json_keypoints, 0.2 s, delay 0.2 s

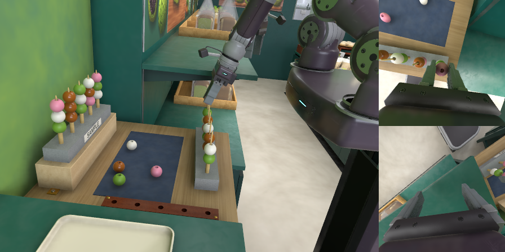R 219 -405 259, 0 0 -100, 43 90 0, 94. L 372 -184 132, 35 2 -94, 5 -100 0, 31. Base. Camera 393 740 450, 3 -91 -42, -99 -8 9
{"right": {"points": [218.1, -404.7, 379.1, 193.9, -456.0, 258.9, 243.3, -353.2, 259.2]}, "left": {"points": [330.4, -187.1, 244.1, 373.3, -209.7, 131.5, 370.7, -159.2, 131.7]}, "base": [0.0, 0.0, 0.000]}

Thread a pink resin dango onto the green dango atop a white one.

{"right": {"points": [217.9, -404.8, 379.1, 193.8, -456.1, 258.9, 243.1, -353.3, 259.2]}, "left": {"points": [330.1, -186.9, 226.5, 372.5, -195.1, 114.1, 371.4, -174.0, 114.1]}}
